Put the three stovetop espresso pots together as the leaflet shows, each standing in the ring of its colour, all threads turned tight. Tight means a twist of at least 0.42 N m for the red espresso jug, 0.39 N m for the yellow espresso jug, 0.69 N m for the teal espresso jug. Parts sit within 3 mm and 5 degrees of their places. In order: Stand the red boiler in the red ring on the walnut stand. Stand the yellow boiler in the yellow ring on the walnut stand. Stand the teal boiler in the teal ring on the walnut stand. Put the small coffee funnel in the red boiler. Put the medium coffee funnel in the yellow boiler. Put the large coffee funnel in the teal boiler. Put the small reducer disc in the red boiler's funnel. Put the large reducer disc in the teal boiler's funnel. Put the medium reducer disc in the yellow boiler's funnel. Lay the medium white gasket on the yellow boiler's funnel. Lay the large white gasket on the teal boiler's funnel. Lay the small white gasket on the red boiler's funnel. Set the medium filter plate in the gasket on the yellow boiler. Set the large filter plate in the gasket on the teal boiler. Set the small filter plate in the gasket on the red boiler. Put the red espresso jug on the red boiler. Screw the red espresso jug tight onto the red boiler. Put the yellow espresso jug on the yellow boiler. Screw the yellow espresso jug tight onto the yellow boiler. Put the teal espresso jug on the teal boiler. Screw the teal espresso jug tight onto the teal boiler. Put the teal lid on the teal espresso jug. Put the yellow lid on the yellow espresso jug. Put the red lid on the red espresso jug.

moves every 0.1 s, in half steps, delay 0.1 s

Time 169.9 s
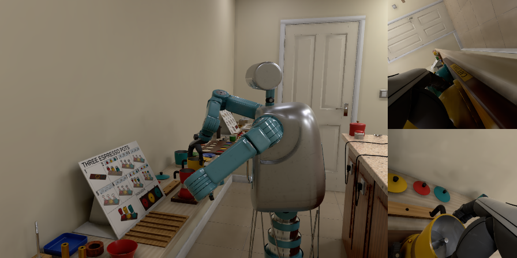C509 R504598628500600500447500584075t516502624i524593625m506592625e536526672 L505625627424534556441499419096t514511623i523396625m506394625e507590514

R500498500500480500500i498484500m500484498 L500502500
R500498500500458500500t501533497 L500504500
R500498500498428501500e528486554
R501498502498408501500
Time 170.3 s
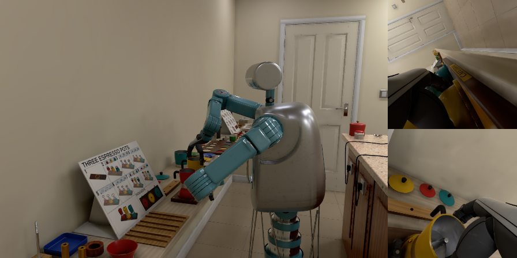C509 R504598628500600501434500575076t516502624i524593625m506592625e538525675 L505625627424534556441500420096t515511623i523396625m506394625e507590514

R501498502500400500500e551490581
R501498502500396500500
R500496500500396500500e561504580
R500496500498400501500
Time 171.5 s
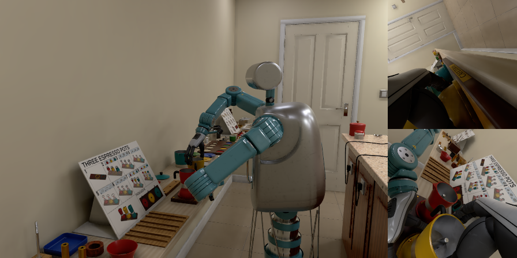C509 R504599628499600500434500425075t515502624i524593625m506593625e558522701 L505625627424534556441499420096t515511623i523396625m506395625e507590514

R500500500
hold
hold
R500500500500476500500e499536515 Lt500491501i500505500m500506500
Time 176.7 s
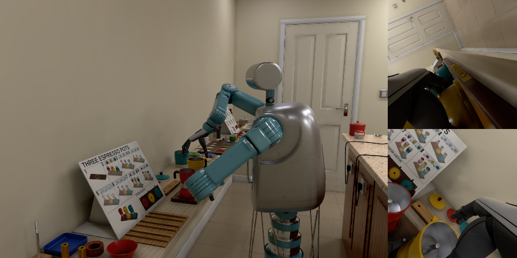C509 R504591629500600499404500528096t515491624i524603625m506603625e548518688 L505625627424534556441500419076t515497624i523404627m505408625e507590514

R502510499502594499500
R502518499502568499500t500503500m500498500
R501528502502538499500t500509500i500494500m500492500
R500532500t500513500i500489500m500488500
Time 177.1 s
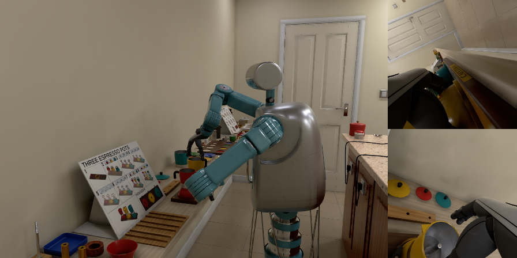C509 R504593628499600500444500583096t515491624i524603625m506603625e539519672 L505625627424534556441500419076t514497624i523404627m505408625e507590514

R500526500t500512500i500489499m500488500
R501514502t500499500i500491499m500495500
R501508502t500513501i500498501m500495500
Rt501529499i499492502m500489499
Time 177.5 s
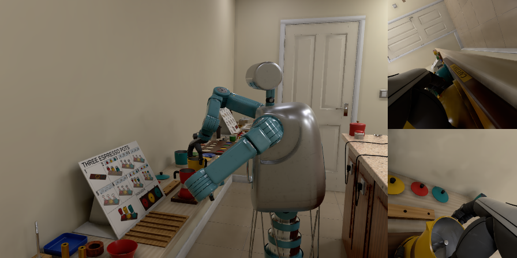C509 R504598628499600501449499586079t515499624i524592625m506593625e537522670 L505625627424534556441500419076t514497624i523404627m505408625e507590514

Rt502545494i499485501m500483498
Ri498482501m500481498
Rt502543493i498480500m500478497
R499502503499488498500t502541494i498481500
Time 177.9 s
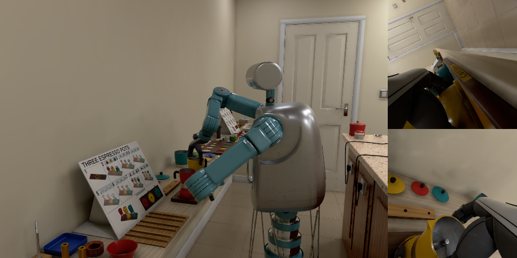C509 R504598628499600500449499586075t515503624i524592626m506593625e537523670 L505625627424534556441500419076t514497624i524404627m505408625e507590514

R499502504499474498500t502540494m500479498
R499504504500442500500t502539495i499482500m500480498e520488537
R499504503500408500500 Lt502459494i498515502
R499502504500390500500t501538495i499484500m500481498e551490586
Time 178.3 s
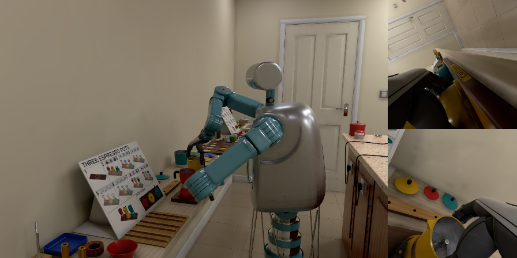C509 R504598628500600500425500566075t516502625i524592626m506593625e539521675 L505625627424534556441500419076t514497624i523404627m505408625e507590514

R499502504500386500500
R501502502499386498500t500537495m500482498
R501504502499386498500e561506574
R501504502500402500500t499535495i499484500
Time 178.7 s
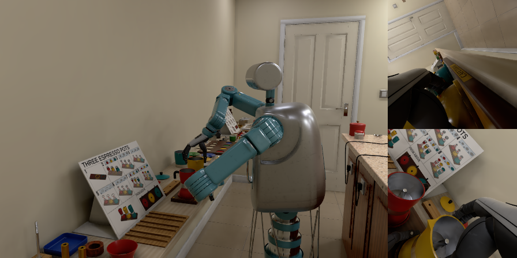C509 R504598628500600500401500489075t516503624i524592626m506593625e551521693 L505625627424534556441500419076t515497625i523404627m505408625e507590514

R501502502500424500500e531480521
R499502503499436498500t499534496i499485500m501482498
R497502503501440497500t499532497i499486501m501483499
R497502503501444497500t498529498i499487501m501484499e500510506
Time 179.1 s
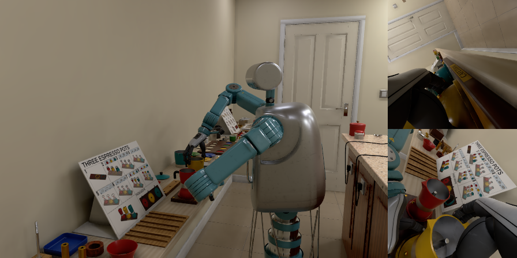C509 R504598628499600500422500437075t516503624i524593625m506593625e558518699 L505625627424534556441500419076t515497625i523403627m505408625e507590514

R496502501500446500500t498527498i498488501m500485499e498550524
R499502503500446500500e495578527
R499502503501446497500t498529498e488584519
R496502501501432497500e479598508
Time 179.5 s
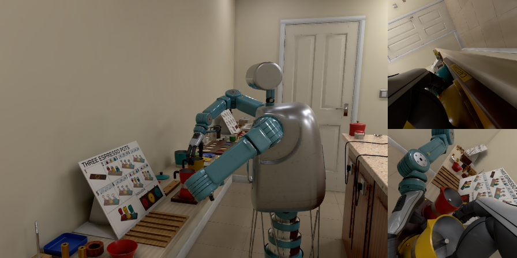C509 R504598628499600500452499412076t516503624i524593626m506593625e558526702 L505625627424534556441500419076t515497625i522404627m505408625e507590513

R497500503502412499500t498530498i499486501m500484499e465596487
R497500503502398499500t498532497i499485501m500483499 Lt499458494
R496500501502390499500t498533496i499484500m500482498e436534436
R496500501503386501500t498536495i498482500m500480498
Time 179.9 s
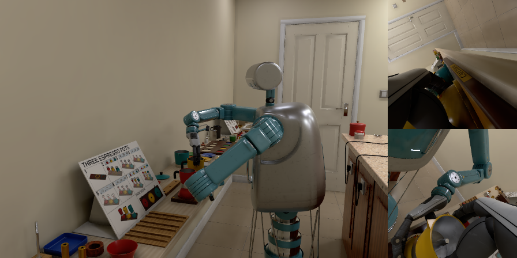C509 R504598628500600500516500401075t516503625i524593626m506594625e551545700 L505625627424534556441500419076t515497625i523404627m505408625e507590513

R498500501503386501500e435504411
R497500499503386501500e442488404
R497500499503386501500t499535496
R497498499503396501500e460486414
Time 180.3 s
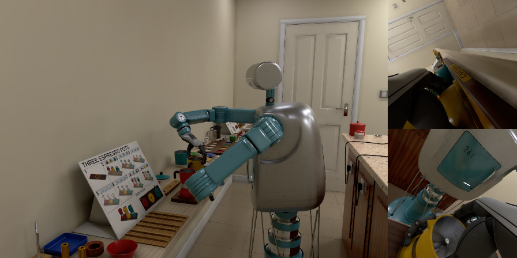C509 R504598629500600499584499446075t515503624i524593625m506594625e538546683 L505625627424534556441500419076t515497625i523404627m505408625e508590513

R497500499503414501500t499534496i499484501m501481498e476474434
R499498498503442501500t499517500i499492501m500490500
R500498500501472502500t501500500i499500500m500499500e496482482
R500490500501500502500t500499500i500501500m500501500
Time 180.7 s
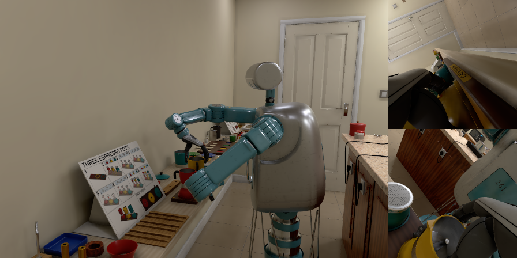C509 R504598628501600500600499496076t515502624i525593626m506594625e532543669 L505625627424534556441500419076t515497625i523404627m505408625e507590514

R498474501501524502500t500499500i500502500m500502500
R496466501501554502500t500499500i500502500m500502500
R498470501501586502500t500499500i499502500m500502500e524486559
R499480503498608501500t500492500i499504501m500507500e539486584
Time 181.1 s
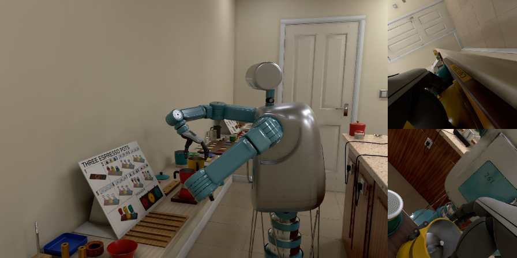C509 R504593628499600501595501469082t515500624i524596625m506597625e534540672 L505625627424534556441500419076t514497625i523404627m505408625e507590513

R501490502498616501500t500491499i500507499e551488594 Lt499458493m502522496
R501498502497616499500t500493499i500504499m500504500e560490593
R501500502497616499500t500498500
R501502502498614501500e570472575
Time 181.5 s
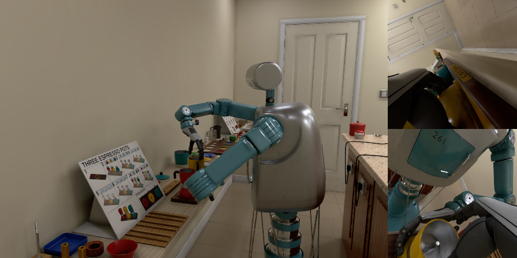C509 R504591629500600501540501408095t515491624i524599626m506603625e544537691 L505625627424534556441500419076t514497625i523404627m505408625e507590513

R501500502498610501500
R500500500498598501500e553440534
R500500500496580501500
R502500499498566501500e526426490
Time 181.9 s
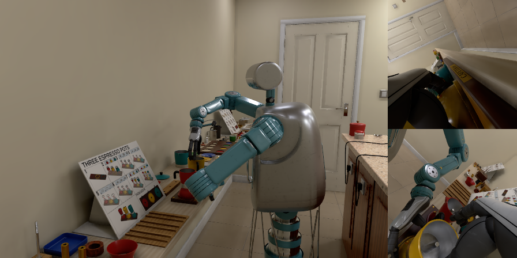C509 R504591629500600501464501407095t515491624i524598627m506603625e557528702 L505625627424534556441500419076t513497625i523404627m506408625e508590514

R502500499498560501500e518410468
R500500500500556500500
R501500502499554498500e507442466
R503502501499552498500e499490492 Lt502458494
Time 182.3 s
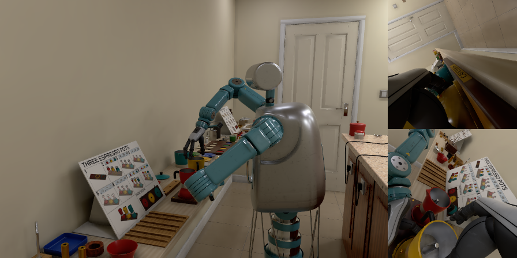C509 R504591629500600501428500430095t515491624i524598627m506603625e561510696 L505625627424534556441500419076t513497625i523404627m506408625e507591514

R500502500500552500500e490522508
R498500501501556502500e484538514
R498500501501574502500e471540502
R498500501498596501500
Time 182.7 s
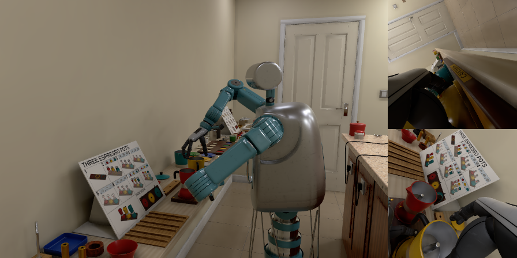C509 R504591629500600501406501466095t515491624i524598627m506603625e559512696 L505625627424534556441500419076t514497625i523404627m506408625e508590514

R497500499498610501500
R497500499500614500500e438484408
R500508500502596499500
R500518500503568501500t500503501m500498500
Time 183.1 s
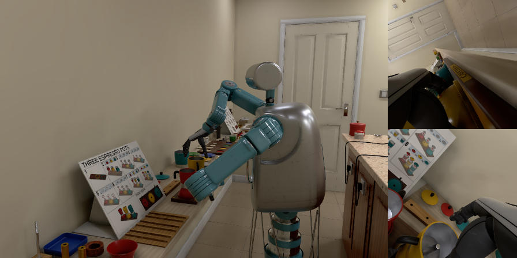C509 R504591628500600499409500542095t515491624i524598627m506603625e548514685 L505625627424534556441500419076t514497625i523404627m506408625e507590514

R501528502502538499500t500508500i500499499m500493500
R501532502t500512500i500494499m500488500
R501524502500502500500t500510500m500488500e492508490
R500516500t500502501i500503499m500499500
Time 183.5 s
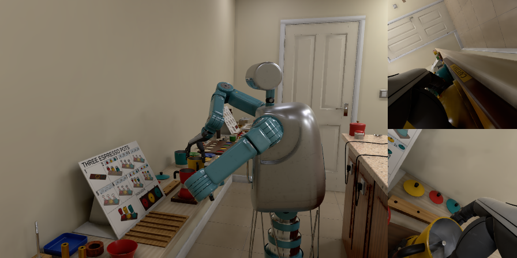C509 R504597629500600500422500563081t516498624i524594627m506594625e542516676 L505625627424534556441500419076t514497625i523404627m506408625e507590514

R500508500500500500500t500517502i500501501m500495500
Rt501534500i499492502m500488499
Rt501540497i499484502m500483498
Rt501537497i499483502m500482498
Rt501539495i499482501m500479497
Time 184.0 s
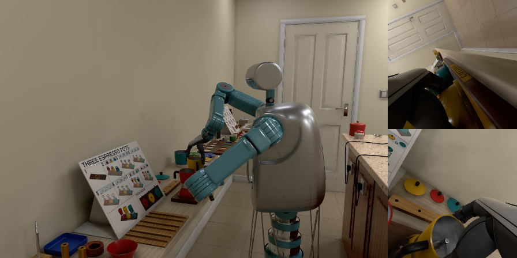C509 R504598628500600500422500563077t516502625i524595627m506593625e541517675 L505625627424534556441500419076t514497625i523404627m506408625e507590514

R499502503500488500500
R499502504500472500500i499484501
R499500504500440500500
R499500504500406500500e548500578 Lt503458494
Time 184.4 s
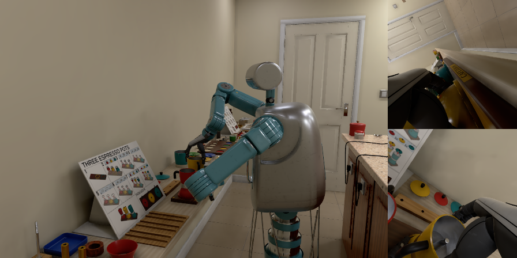C509 R504598628500600500414500551076t516502625i524594627m506593625e542517678 L505625627424534556441500419076t514497625i523404627m506408625e507590514

R499500504500390500500
R499502503500386500500e561506580
R499500503500402500500
R499500503499424498500
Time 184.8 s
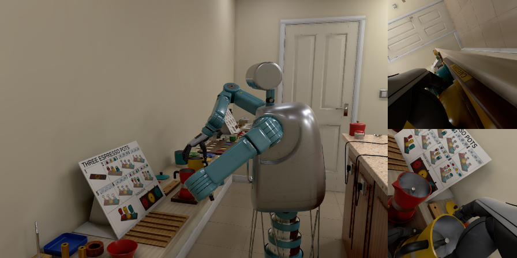C509 R504598629500600501403500475076t517503625i524594627m506593625e553517694 L505625627424533556441500419076t515497625i523404627m506408625e507590514

R499502503499436498500e519470499
R499502503499440498500
R497500503500446500500e502490495
R494500502500450500500e497540522
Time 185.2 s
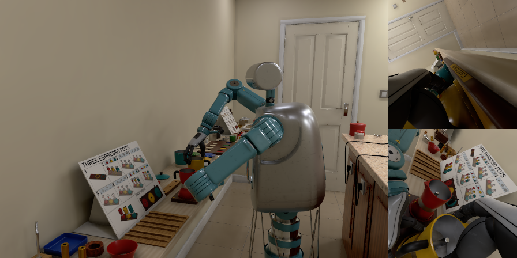C509 R504598629500600500425500434076t517503625i524594626m506593625e558513696 L505625627424533556441500419076t515497625i523404627m506408625e507590514

R496500501502452499500e495576538
R498500501501452497500t499538496m500479498e495590540
R498500501499446498500e491598529
R496500501502424499500e475612507
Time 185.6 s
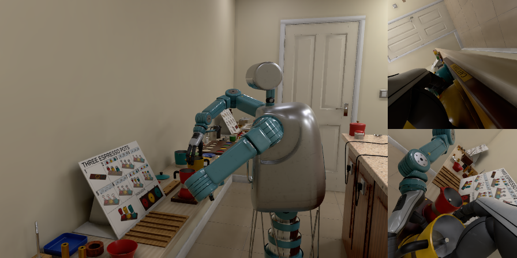C509 R504598629500600500453500412076t517503625i524594627m507593625e558526702 L505625627424533556441500419076t516497625i523404627m506408625e507590514

R495500504502404499500 Lt500458493
R496500501501392497500
R496500501502388499500t498537495
R496500499503386501500
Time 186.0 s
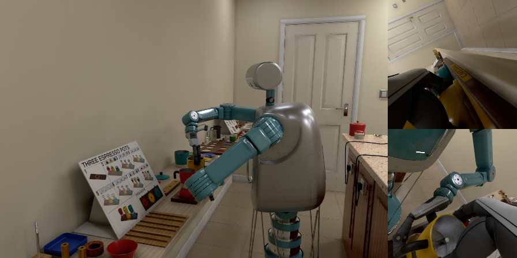C509 R504598629500600500522500402076t517503625i524595626m507594625e550544699 L505625627424534556441500419076t516497625i523404627m506408625e507590514

R497500499503384501500e433498405
R497498499503384501500e440482401
R497498499503386501500
R497498499503400501500e466486419
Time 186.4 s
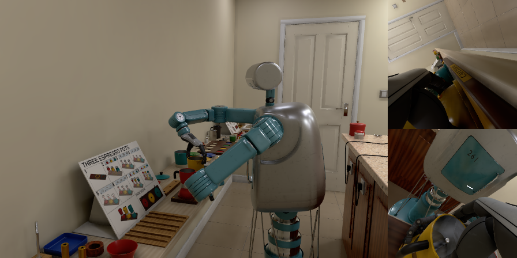C509 R504598629500600499588499452076t515504625i524595626m507594625e537546681 L505625627424534556441500419076t516497625i523404627m506408625e507590514

R497498499503422501500t499530498i499487502m500482499e480472439
R499498498503454501500t500511500i500495501m500493500
R500494500t501500500i500501500m500501500
R501482502501510502500t500499500m500501500
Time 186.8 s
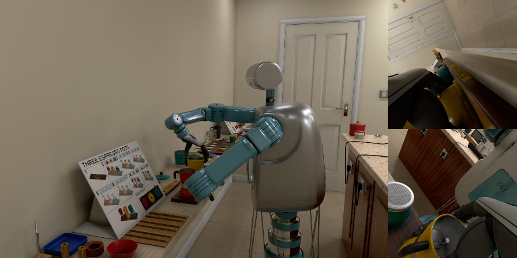C509 R504598628501600500600499497078t515502625i525596627m507594625e532543669 L505625627424533556441500419076t515497625i523404627m506408625e508590514

R499468503501530502500t500499500i500501500m500502500
R499466503501560502500t500499500i500502500m500502500e514478539
R501474502500586500500t500495500i499503500m500505500e528482564
R501486502500600500500t500492500i499506499m500507500e537490578
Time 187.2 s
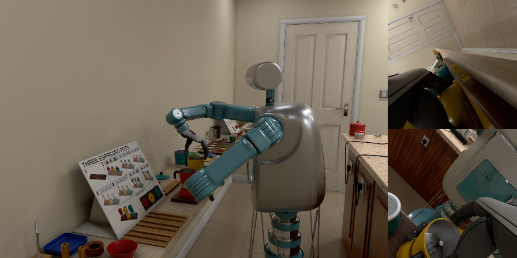C509 R504592629499600500594501466083t516500625i525598626m507597625e534540673 L505625627424534556441500419076t515497625i523404627m506408625e507590514

R501496502498604501500m500505500e546494585
R500500500498604501500t500496499
R501500502497604499500i500501500e559486579 Lt499458493i499514502m501522497
R501500502497604499500
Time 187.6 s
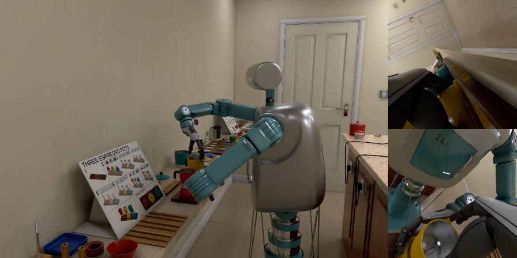C509 R504591629499600501544501410096t515492624i524602625m507603625e543538690 L505625627424534556441500419076t515497625i523404627m506408625e507590513

R501500502498602501500t500499500e561464556
R500502500498598501500
R500502500498594501500e548434521
R502500499498580501500
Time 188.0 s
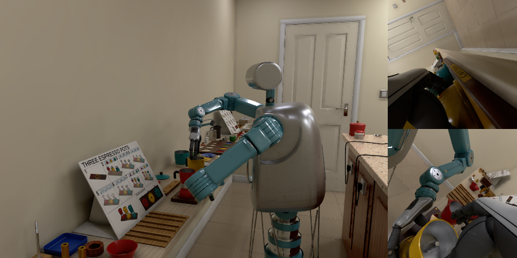C509 R504591629500600501471501404096t515491624i524603625m507603625e556530702 L505625627424534556441500419076t514497625i523403627m506408625e507590513

R502498499498564501500e523412477
R500500500498554501500
R501502502500552500500e509430461
R503508501499550498500e500468477
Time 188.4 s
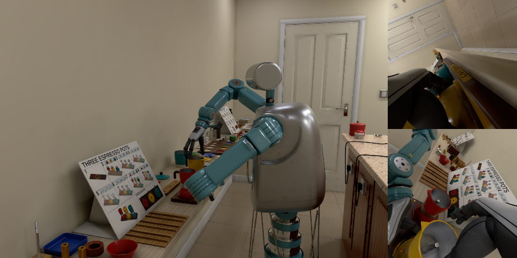C509 R504591629500600501431500428096t515491624i524603625m507603625e561512698 L505625627424534556441500419076t514497625i523403627m506408625e507590513

R501516502499548498500e489512500 Lt502459494
R498524501498536501500t500506500i500494500m500494500e485532512
R496530501t500512500i500489500m500488500e484534510
R498526501t500512500i500489500m500488500
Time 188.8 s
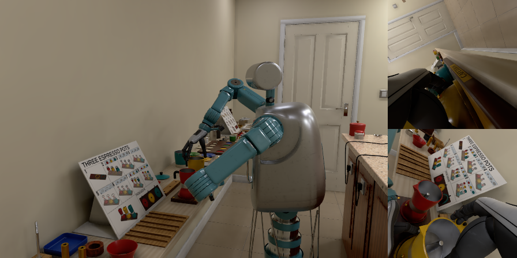C509 R504595629500600500413500451090t516495625i524599626m507600625e560511696 L505625627424534556441500419076t514497625i523403627m506408626e507590513

R498516501t500505500i500497500m500499500
Rt500509502i500498501m500498500
R501506502t500525502i499490502m500491500
Rt502539497i499481501m499482498
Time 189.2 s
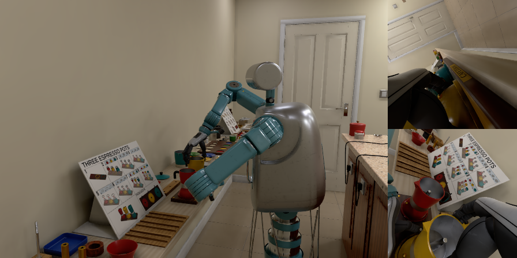C509 R504597629500600500413500451079t515501625i524595626m507594625e558515697 L505625627424534556441500419076t515497625i523403627m506408626e507590513

Rt502538497
Rt502538495i498479500m500481498
R499504503500494500500t502538495i498479500e499508503
R499502504500482500500e504514511
R499502504502468499500
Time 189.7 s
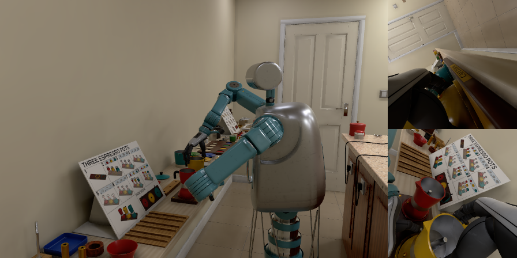C509 R504597629500600500414500448075t516503625i524594626m506593625e558515697 L505625627424534556441500419076t515497625i523403627m506408626e508590513

R499504504502456499500e504502505
R499502503500448500500e499532515
R497502503500444500500e496568529
R497502503502438499500e490598531
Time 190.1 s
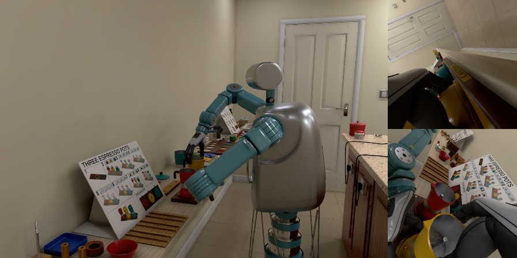C509 R504597629499600500436500423075t516504625i524594626m506593625e559518700 L505625627424533556441500419076t515497625i523403627m506408626e507590514

R499502503501430497500
R499502503499420498500
R498502501500412500500
R498500501502416499500t499537495i499478500 Lt500458493
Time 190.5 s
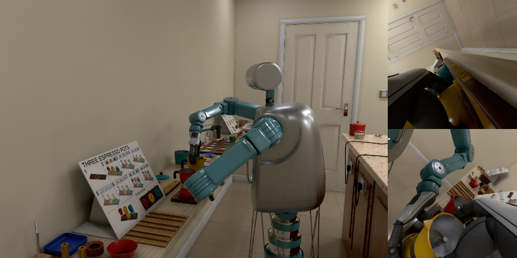C509 R503597629499600500484500401075t517504625i524595626m506593625e556536703 L505625627424534556441500419076t515497625i523403627m506408626e507591514

R498500501501430497500e457520458
R499500503501454497500
R499502503502480499500
hold
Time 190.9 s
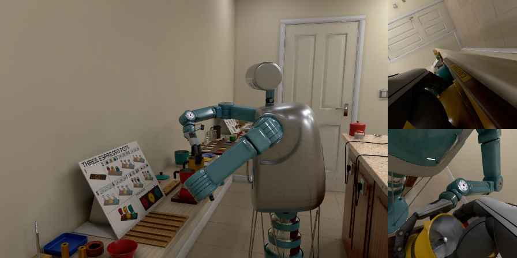C509 R503597629500600499528499404075t514504625i524594626m507593625e548543696 L505625627424533556441500419076t514497625i523403627m506408626e507590514

hold
R499498503500502500500
R499494504
R499490504t503537496
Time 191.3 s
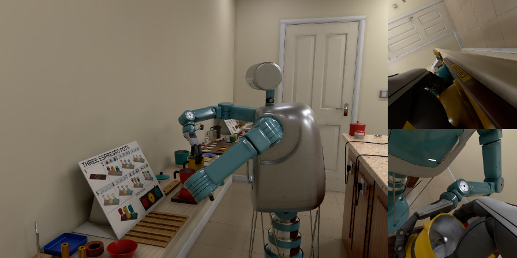C509 R503597629500600499528499404075t514504625i524594626m507593625e547543696 L505625627424533556441500419076t514497625i523403627m506408626e507590514

R501484502
R500482500
R500482500
R500480500
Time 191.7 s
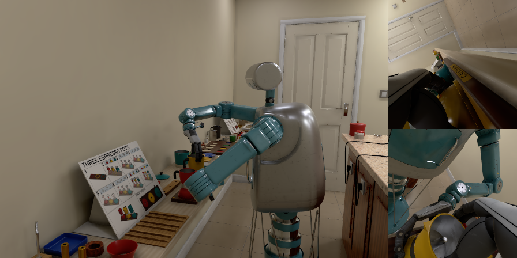C509 R503594629500600499528499404075t515503625i524594626m507593625e548542696 L505625627424534556441500419076t513497625i523403627m506408626e507590514

R500480500
R500488500
Lt503459493m501523496
hold
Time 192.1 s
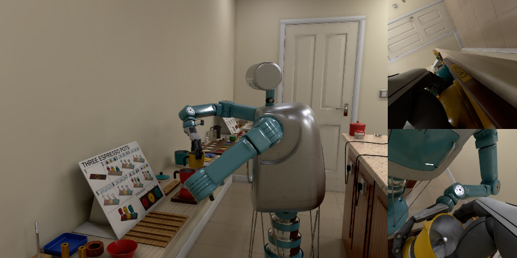C509 R504591629500600499528499404075t515503625i524594626m507593625e548540696 L505625627424534556441500419076t513497625i523403627m506408626e507590514

hold
hold
R479498508500506500500t504537495i497479500
R458498513500512500500
